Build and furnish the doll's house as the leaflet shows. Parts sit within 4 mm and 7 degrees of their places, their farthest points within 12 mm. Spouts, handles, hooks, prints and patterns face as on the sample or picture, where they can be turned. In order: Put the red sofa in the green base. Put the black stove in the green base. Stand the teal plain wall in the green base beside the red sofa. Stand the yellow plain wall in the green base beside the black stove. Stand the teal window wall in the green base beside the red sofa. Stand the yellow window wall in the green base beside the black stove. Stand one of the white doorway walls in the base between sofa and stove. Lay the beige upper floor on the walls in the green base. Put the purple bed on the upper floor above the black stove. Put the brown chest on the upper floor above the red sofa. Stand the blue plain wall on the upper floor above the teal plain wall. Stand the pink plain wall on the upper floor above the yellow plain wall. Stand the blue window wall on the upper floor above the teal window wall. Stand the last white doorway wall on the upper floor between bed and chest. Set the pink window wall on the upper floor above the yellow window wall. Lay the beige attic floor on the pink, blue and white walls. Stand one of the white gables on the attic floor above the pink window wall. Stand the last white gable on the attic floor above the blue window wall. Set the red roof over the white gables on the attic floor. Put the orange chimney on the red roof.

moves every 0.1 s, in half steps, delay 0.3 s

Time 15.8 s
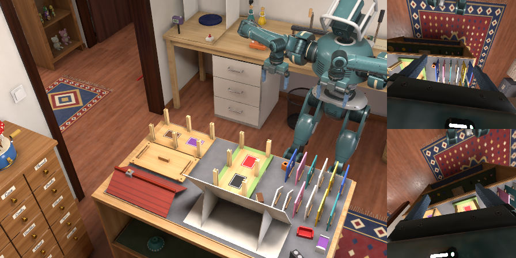C541 R583786659500600500578500437110e555743727 L636778604500600500578500437110e710734589

hold
R496502501
R487506502500502500500
R470516507500508500500
R453524510500514500500
R442528513500518500500
R442528513500520500500
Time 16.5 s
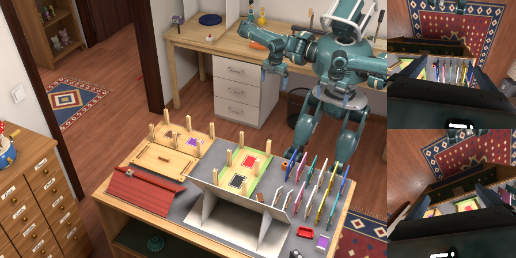C541 R581787659500600500577500436110e555744728 L636778604500600500578500437110e710734589

R453524510500516500500
R468516507500508500500
R482508503
R496504501500502500500
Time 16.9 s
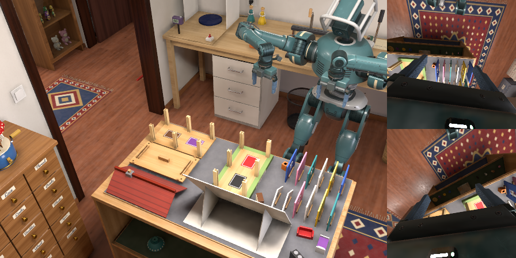C541 R569793662500600500568500426110e553750733 L636778604500600500578500437110e710734589

hold
R500500500
hold
B502501496
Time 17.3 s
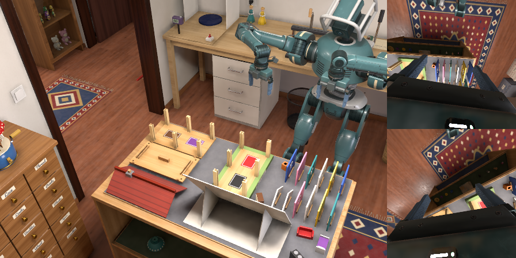C541 R566795662500600500566500425110e553752735 L636778604500600500578500437110e710734589

B508505486
B516509473
B524513460
B530517449
B536519440
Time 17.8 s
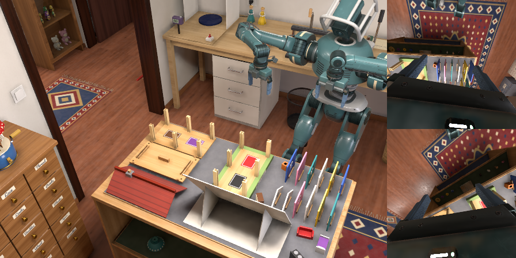C541 R564795663500600500564500423110e553752736 L634778603500600499576500435110e708734587

B540521432
B543522427
B544523426
B544523426
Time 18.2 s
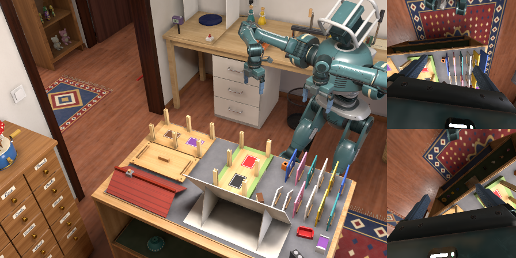C541 R557795667500600500550500414110e557752740 L615778596500600499565500424110e688734570

B542522429
B539520434
B534517442
B527514453
